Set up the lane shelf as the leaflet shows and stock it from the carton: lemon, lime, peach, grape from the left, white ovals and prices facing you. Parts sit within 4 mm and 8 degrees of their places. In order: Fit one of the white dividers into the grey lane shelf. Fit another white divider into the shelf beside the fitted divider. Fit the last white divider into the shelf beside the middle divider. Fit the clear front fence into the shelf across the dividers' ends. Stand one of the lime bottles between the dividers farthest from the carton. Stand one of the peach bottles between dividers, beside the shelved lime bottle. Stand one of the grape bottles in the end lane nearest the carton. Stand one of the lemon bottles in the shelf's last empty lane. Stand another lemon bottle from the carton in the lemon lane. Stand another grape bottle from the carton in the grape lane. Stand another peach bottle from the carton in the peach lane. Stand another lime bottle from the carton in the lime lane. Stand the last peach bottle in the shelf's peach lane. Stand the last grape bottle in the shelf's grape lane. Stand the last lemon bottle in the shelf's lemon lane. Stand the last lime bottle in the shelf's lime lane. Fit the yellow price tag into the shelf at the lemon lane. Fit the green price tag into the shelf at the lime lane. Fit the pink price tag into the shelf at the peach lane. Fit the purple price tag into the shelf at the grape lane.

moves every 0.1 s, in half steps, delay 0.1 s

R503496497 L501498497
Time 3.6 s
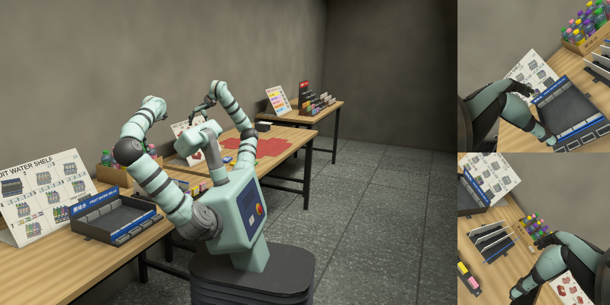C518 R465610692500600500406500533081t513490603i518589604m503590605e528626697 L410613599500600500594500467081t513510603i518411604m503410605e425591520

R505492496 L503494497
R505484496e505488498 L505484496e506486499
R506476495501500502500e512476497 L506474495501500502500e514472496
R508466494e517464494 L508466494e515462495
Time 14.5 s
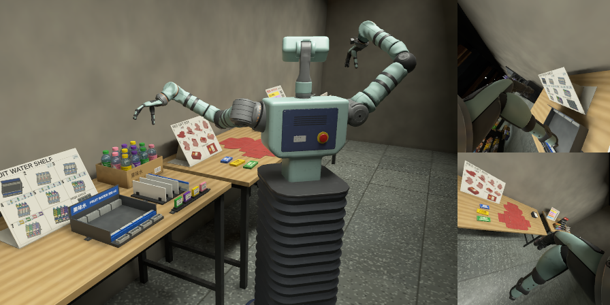C518 R658543737500600500480500598081t513490603i518589604m503590605e688533654 L399607676479594473570534562081t513510603i518411604m503410605e493601689

L492590449528474489500e487478501
L501584458524476489500e487480500
L509576467519478489500e489482501
L513568474517482490500e492484502
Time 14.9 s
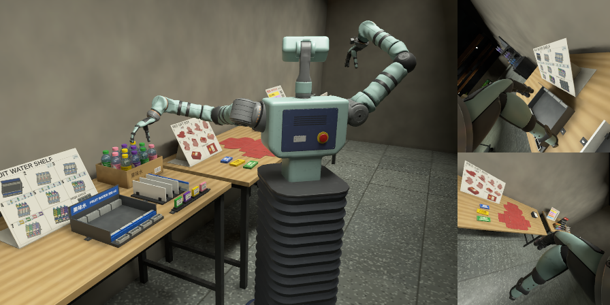C518 R658543737500600500480500598081t513490603i518589604m503590605e688533654 L398628666491599488558515580081t513510603i518411604m503410605e490596689

L514560483514484492500e494488501
L517550488512486492500e496490500
L516538491510490493500e496490500
L512528492506492495500e496492500
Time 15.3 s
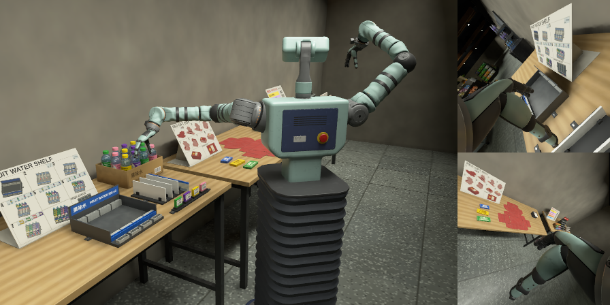C518 R658543737500600500480500598081t513490603i518589604m503590605e688533654 L402641663498600498549503587081t513510603i518411604m503410605e489594689

L506518495e497496499
L504508498502498499500e500498500
hold
hold
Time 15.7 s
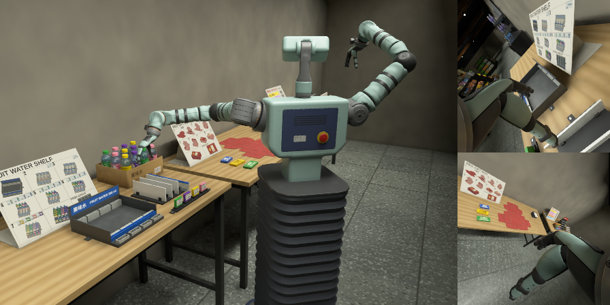C518 R658543737500600500480500598081t513490603i518589604m503590605e688533654 L403645663500600500546500589081t513510603i518411604m503410605e489594689

hold
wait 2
L500494496
hold
hold
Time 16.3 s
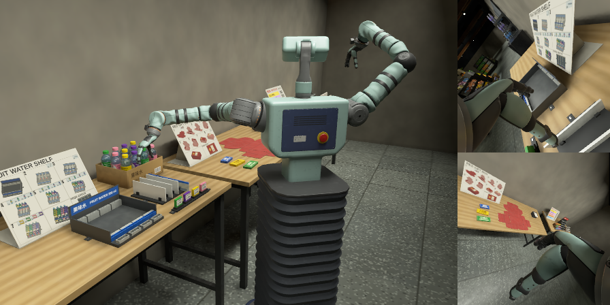C518 R658543737500600500480500598081t513490603i518589604m503590605e688533654 L403645662500600500546500589081t513510603i518411604m503410605e488593689

L501498497
hold
Lt500499500i500501500m500502500
L500514500t500493501i500507501m500507500
L501534502t500489501i500512501m500512500
L502546504t500485501i500514501m500512500
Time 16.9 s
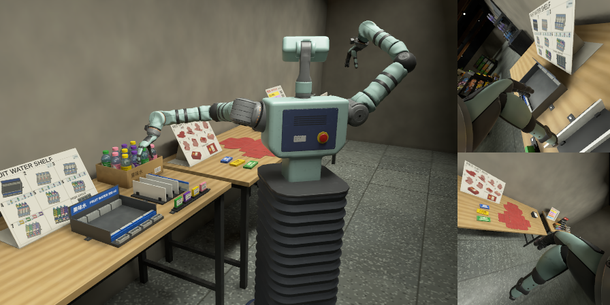C518 R658543737500600500480500598081t513490603i518589604m503590605e688533654 L403646663500600500546500589081t513508604i518414605m503413605e489594689

L502552505502502499500t500487500i500512500m500512500
L502554505t500488500i500511500m500512500
L502554505t500488500i500511500m500512500
L502556505t500488500i500512500m500512500
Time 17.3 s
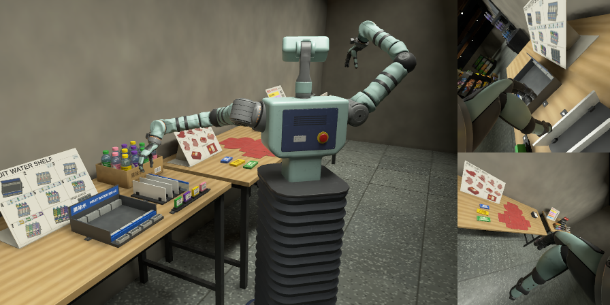C518 R658543737500600500480500598081t513490603i518589604m503590605e688533654 L404659664500600500547500588048t513491605i518431606m504430605e488603687

L502554505500502500500t500497500i500501500m500501500
L502548504t501488498i500507499m500503499
L502538499t500499500i500503500m500504500
L501522497t500497500m500505500
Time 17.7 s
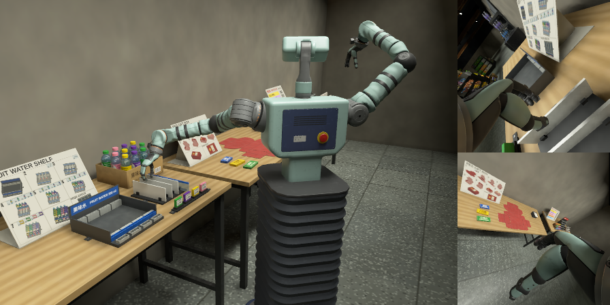C518 R658543737500600500480500598081t513490603i518589604m503590605e688533654 L404671666500600500548500588030t513480604i518439605m504437605e488609684

Lt499500500i500502500m500501500
Lt501487497i500509498m500503499
Lt499500500i500500499m500501500
Li500498500
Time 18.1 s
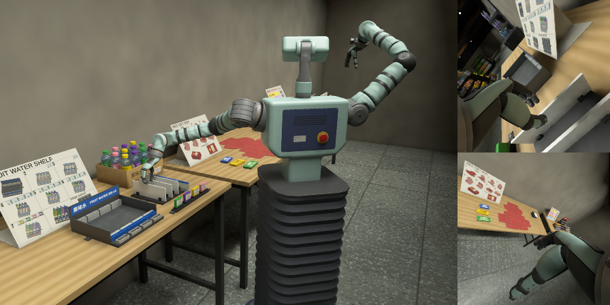C518 R658543737500600500480500598081t513490603i518589604m503590605e688533654 L404673665500600500548500588019t513474603i518446605m504441605e488610684

hold
Lt500503501
hold
L499500498t500499500i500501500m500501500
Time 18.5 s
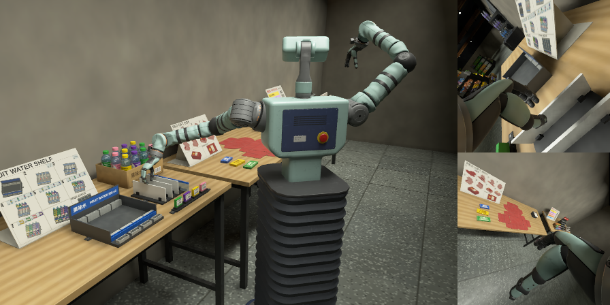C518 R658543737500600500480500598081t513490603i518589604m503590605e688533654 L404673665500600500548500588026t512480605i518442605m504441605e488610684

L500522500t500494500i500504500m500505500
L500548500
L499544498t500495500i500504500m500505500
L499524498t500495500i500504500m500505500
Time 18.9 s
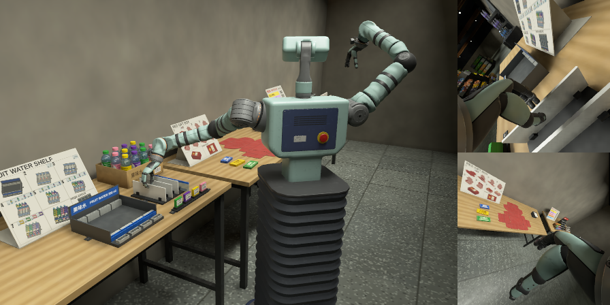C518 R658543737500600500480500598081t513490603i518589604m503590605e688533654 L404681666500600500548500588016t513474605i518446605m504446605e486614681

Lt500495500i500504500m500505500
L501500497t500495500i500504500m500505500
Lt500495500i500504500m500505500
Lt500495500i500504500m500505500
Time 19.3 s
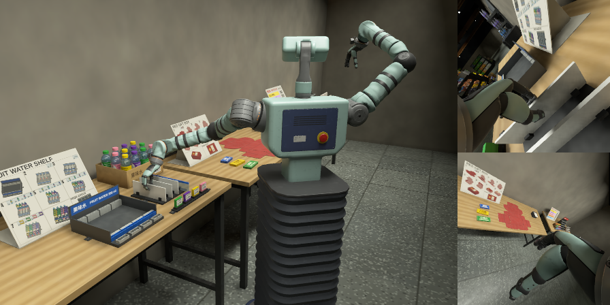C518 R658543737500600500480500598081t513490603i518589604m503590605e688533654 L404682666500600500548500588006t513469605i518450605m504452605e486615681

Lt500495500i500505500m500505500
Lt500499500i500505500m500501500
Li500505500
Lt500493498i500502499m500503499
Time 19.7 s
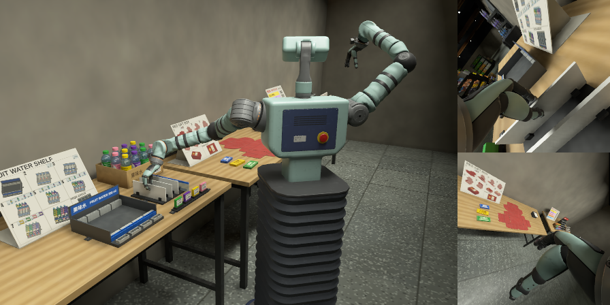C518 R658543737500600500480500598081t513490603i518589604m503590605e688533654 L404682666500600500548500588002t513468605i518454606m504454606e486615681

Lt501487495i499504497m500505498
Lt502481493i499507496m500506497
Lt503483493i499509496
Lt503484494m500507497
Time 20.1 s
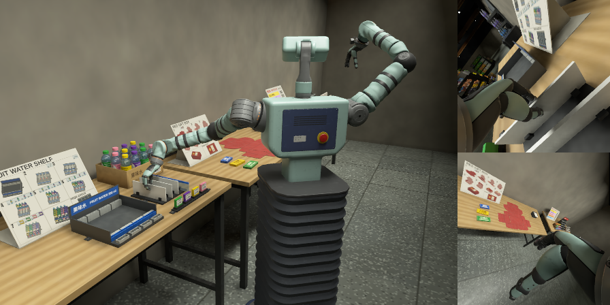C518 R658543737500600500480500598081t513490603i518589604m503590605e688533654 L404682666500600500548500588000t513466605i517454605m503454606e486615681

hold
Lm501507497
hold
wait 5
L499480498
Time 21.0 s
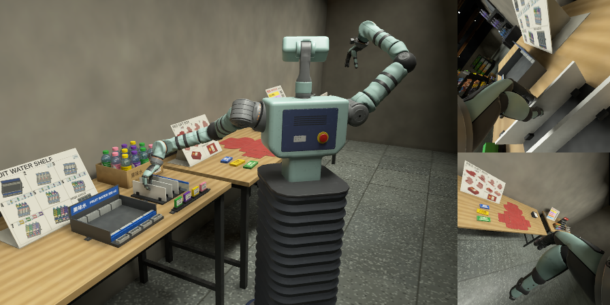C518 R658543737500600500480500598081t513490603i518589604m503590605e688533654 L404682666500600500548500588000t513466605i517454605m504454606e486615681

L500460496e505474515
L503444483
L508434465
L512442440
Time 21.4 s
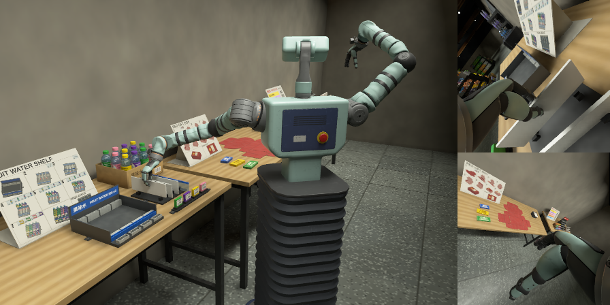C518 R658543737500600500480500598081t513490603i518589604m503590605e688533654 L404673663500600500548500588000t514466605i517454605m504455606e489609685

L514456415501500502500
L504468403
L491478403
L474486404500500500500e452500478
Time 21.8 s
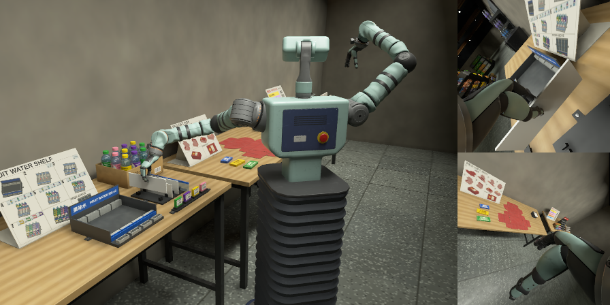C518 R658543737500600500480500598081t513490603i518589604m503590605e688533654 L406664645499600501548499588000t514466605i517454605m504455606e487607684

L459494406e439502468
L452498410
L451498412501500502500
L451496412
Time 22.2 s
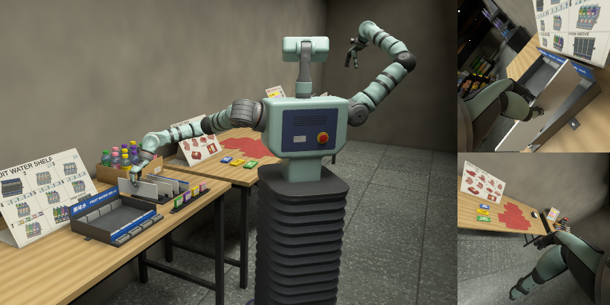C518 R658543737500600500480500598081t513490603i518589604m503590605e688533654 L397664625499600501548499588000t514466605i517454605m504455606e473609676

L452496410
L452496410500500504500
L451496412
L451500412
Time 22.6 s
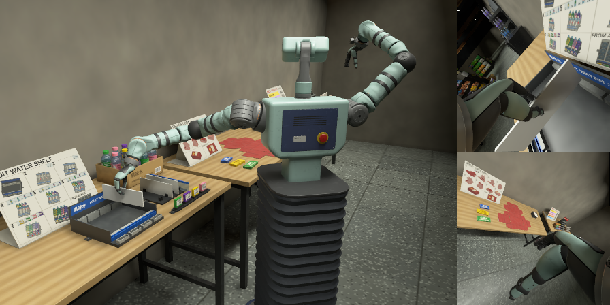C518 R658543737500600500480500598081t513490603i518589604m503590605e688533654 L386664605498600501548500588000t514466605i517454605m504455606e460611661

L453506416501500502500
L460520432502500504500
L470532450
L483534473
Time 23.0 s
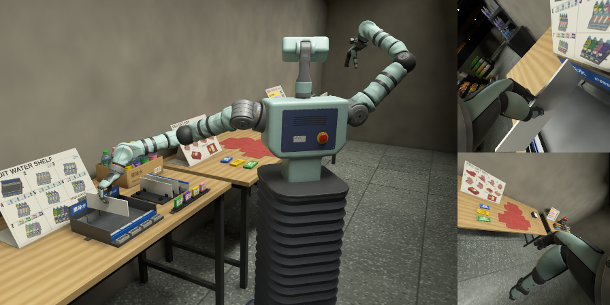C518 R658543737500600500480500598081t513490603i518589604m503590605e688533654 L376667589497600502548500588000t514466605i517454605m504455606e452614644

L495528494
L499514503501500502500
hold
hold
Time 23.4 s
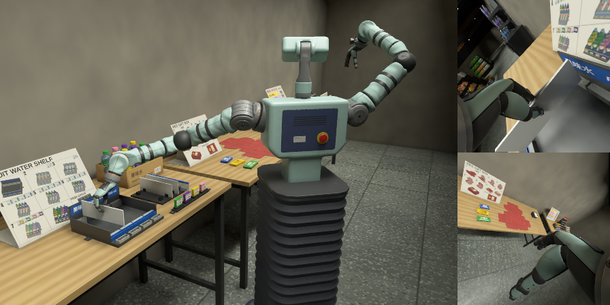C518 R658543736500600500480500598081t513490603i518589604m503590605e688533654 L374673587497600502548500588000t514466605i517454605m504455606e452616641

hold
hold
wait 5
L504496500
hold
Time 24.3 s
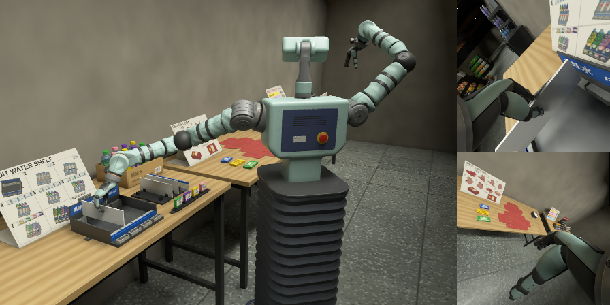C518 R658543737500600500480500598081t513490603i518589604m503590605e688533654 L374673587496600502548500588000t514466605i517454605m504455606e452616641

hold
hold
L498498501498508501500
L497502503496514502500
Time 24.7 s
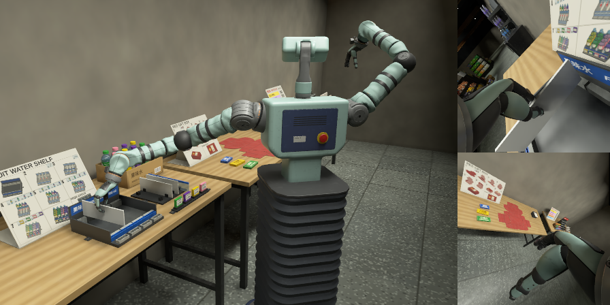C518 R658543737500600500480500598081t513490603i518589604m503590605e688533654 L374673588496600502550500587000t514466605i517454605m504455606e452616642

L497504503496516502500
L496502502497516503500
L498504501497510503500
L500506500
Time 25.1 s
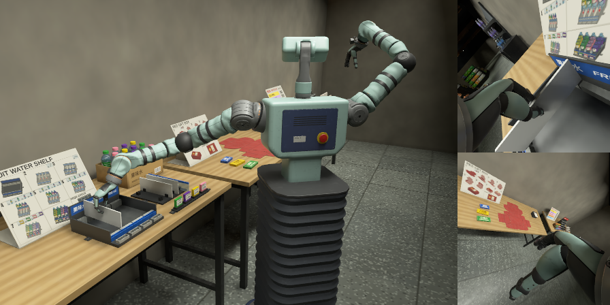C518 R658543737500600500480500598081t513490603i518589604m503590605e688533654 L373675588494600500559504581000t514466605i517454605m504455606e454619642

L502508499
L502506499
L502502499
hold
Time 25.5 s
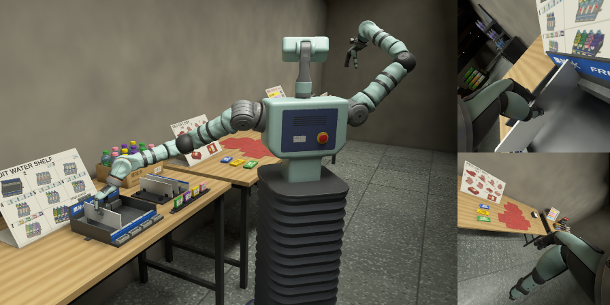C518 R658543737500600500480500598081t513490603i518589604m503590605e688533654 L373677588494600500559504581000t514466605i517454605m504455606e454620641

hold
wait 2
L500506500501500497500
L497516499499500494500e500514476
L497518497499500494500e502516471
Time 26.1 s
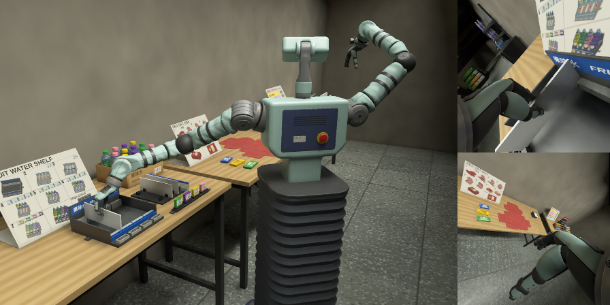C518 R658543737500600500480500598081t513490603i518589604m503590605e688533654 L373678588496600500559503581000t514466605i517454605m504455606e454621639

L497516499499500494500e500510476
hold
L502498499
hold
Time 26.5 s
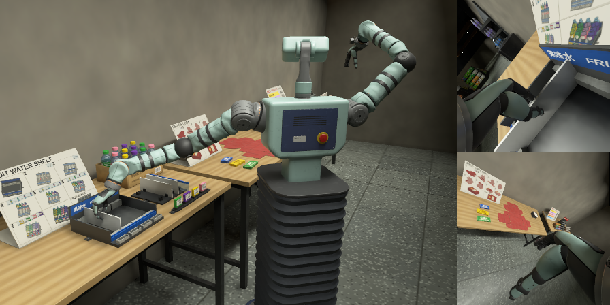C518 R658543736500600500480500598081t513490603i518589604m503590605e688533654 L373681588500600499559501581000t514466605i517454605m504455606e454622636

hold
Lt502488496i500507497m500504498
L500496500t501496499i500502499m500502499
Lt500501500i500499500m500499500
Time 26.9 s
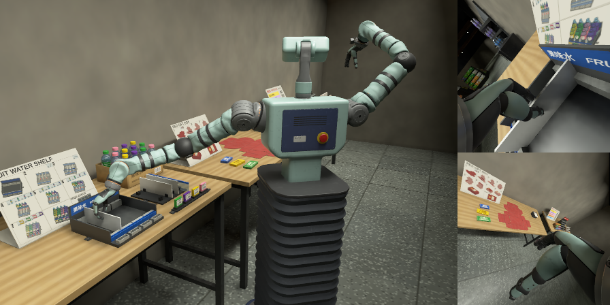C518 R658543737500600500480500598081t513490603i518589604m503590605e688533654 L373681588499600499559501581000t514466605i517453605m504455606e454622636

Lt500501500i500499500m500499500
L502494499t500502500i500498500m500498500
L502490499t500502500i500498500m500497500
L500480500t500506500i500495500m500494500
L501466502t499511500i500489500m500489500
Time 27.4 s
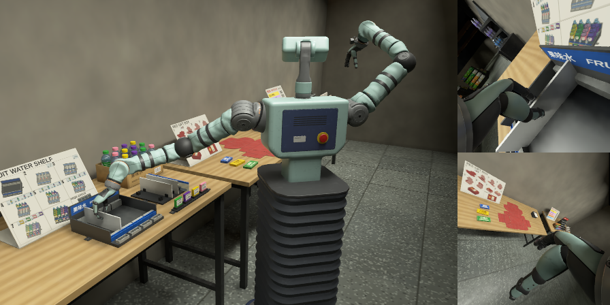C518 R658543737500600500480500598081t513490603i518589604m503590605e688533654 L373680588499600499559501581005t514469605i517451605m504452606e454621637

L508450512t499510499i500491500
L517442532
L527456560500498500500
L538478584499496498500
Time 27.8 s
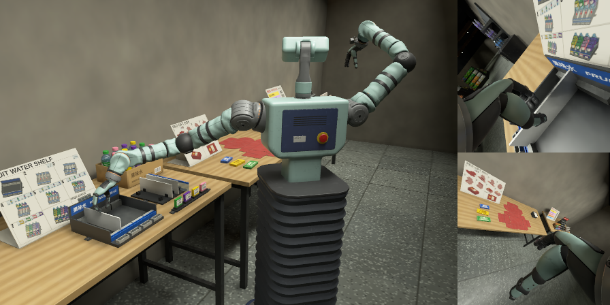C518 R658543736500600500480500598081t513490603i518589604m503590605e688533654 L375670594499600499559501581025t513479604i517441605m504442606e456618648

L543490595499496498500
R502498499 L542496597500496500500
L541498595500496500500
L543498595501496497500
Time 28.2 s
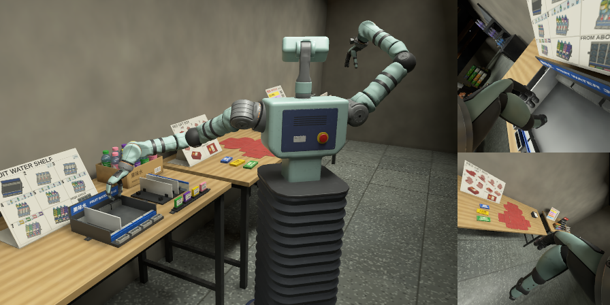C518 R658543737500600500480500598081t513490603i518589604m503590605e688533654 L384668615499600499556501583026t513480604i517441605m504442606e467617665

L542498593501496497500
L541498594499496498500
L541498595500496500500
L541498595502496499500
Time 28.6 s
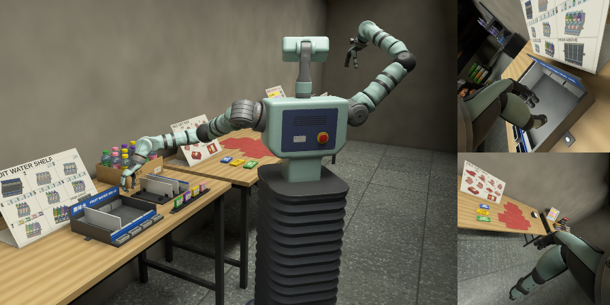C518 R658543737500600500480500598081t513490603i518589604m503590605e688533654 L393668636499600499554501584026t513480604i517441605m504442606e479615676

L543498595501496497500
L542498593499496498500
L541498594500496500500e541480527
L540502592502496499500e535478524
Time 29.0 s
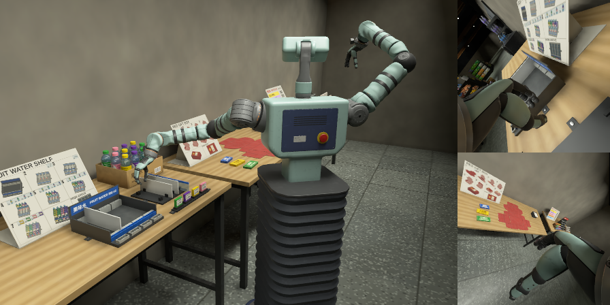C518 R658543737500600500480500598081t513490603i518589604m503590605e688533654 L402668657500600499551501586026t513480604i517441605m504442606e489611684

L536506584502496499500
L531512572
L521518545502498499500
L510522522502496499500
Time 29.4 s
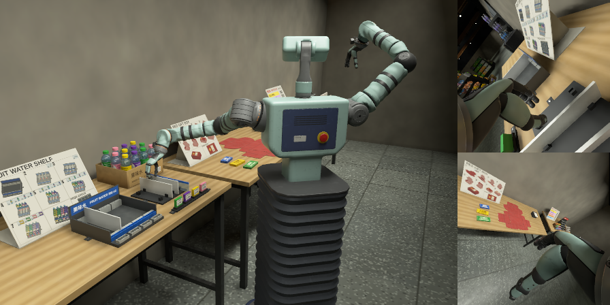C518 R658543737500600500480500598081t513490603i518589604m503590605e688533654 L410670675499600500549501587026t513480604i517441605m504442606e494610686

L502514505
hold
L501498497
hold
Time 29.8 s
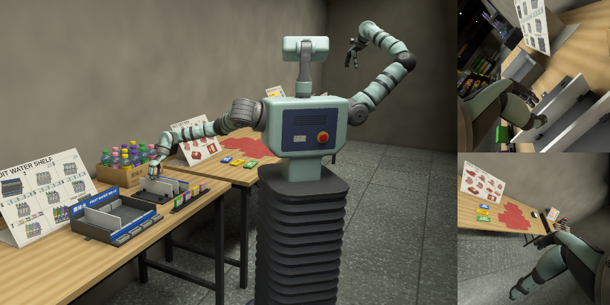C518 R658543737500600500480500598081t513490603i518589604m503590605e688533654 L410673677500600500548500588026t513480604i517441605m504442606e494610686

hold
L499498498
hold
hold
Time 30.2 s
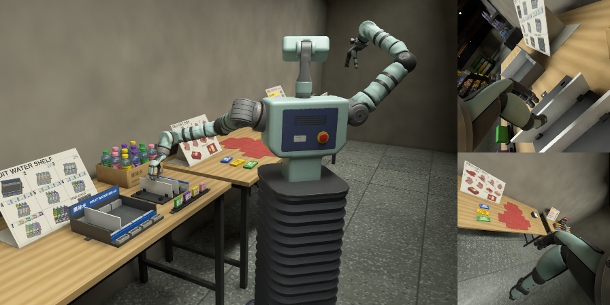C518 R658543737500600500480500598081t513490603i518589604m503590605e688533654 L410673677500600500548500588026t513480604i517441605m504442606e494610686

hold
hold
hold
L498498496
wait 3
L498528496t500496500i500505500m500506499
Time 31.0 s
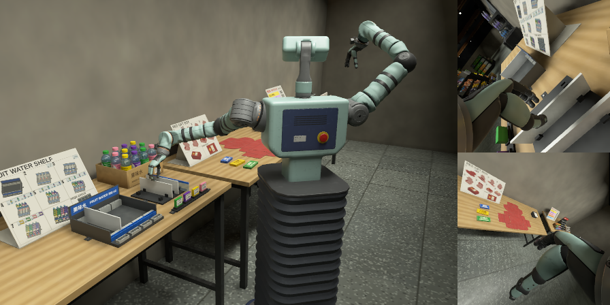C518 R658543737500600500480500598081t513490603i518589604m503590605e688533654 L410673677500600500548500588026t513480604i517441605m504442606e493610686

L498552496499500498500
L498540496i500505500m500506500
L498518496t500497500i500505500m500505500
L499506498t500497500i500505500m500505500
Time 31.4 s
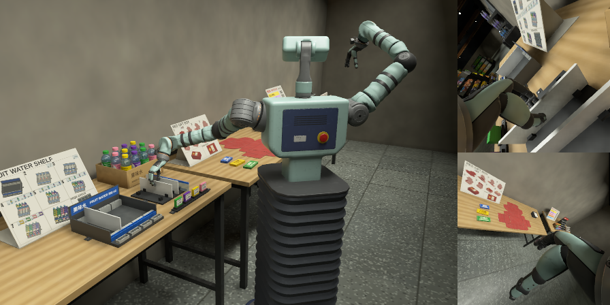C518 R658543737500600500480500598081t513490603i518589604m503590605e688533654 L410682676501600499548500588017t513476604i517446605m504448605e491615682

Lt500497500i500505500m500505500
Lt500497500i500505500m500505500
Lt500496500i500506500m500505500
Li500506500m500505500
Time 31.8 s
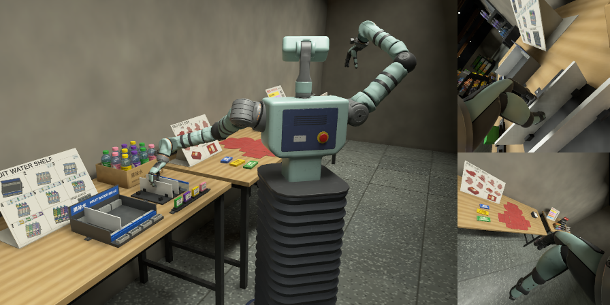C518 R658543737500600500480500598081t513490603i518589604m503590605e688533654 L410682676501600500548500588007t513473604i517452606m504454605e491615682

Lt500496501i500505500
Lt500499500m500501499
Lt500495498i500504498m500502498
Lt501489496i499507497m500503498
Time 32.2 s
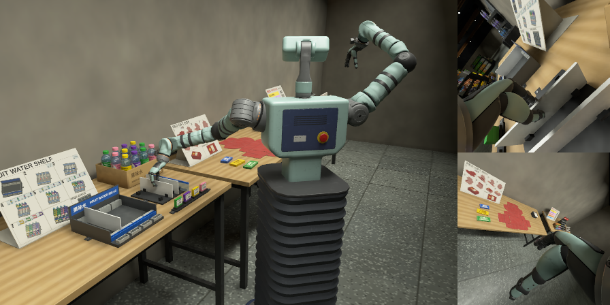C518 R658543737500600500480500598081t513490603i518589604m503590605e688533654 L410682676501600500548500588002t513471605i518457606m504456605e491615682

Lt501485494i499509495m500505497
Lt502486495m500504498
Lt502487495
Lm501504498
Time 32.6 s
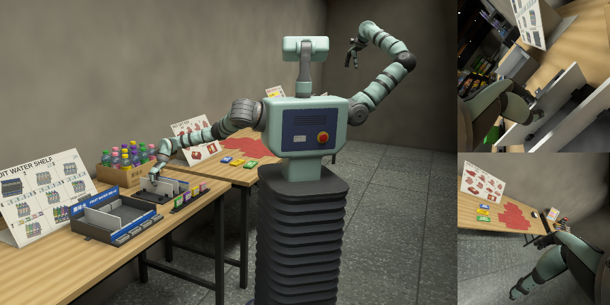C518 R658543737500600500480500598081t513490603i518589604m503590605e688533654 L410682676501600500548500588000t513469604i517457605m503457605e491615682

hold
hold
Lt501488496m500505498
hold
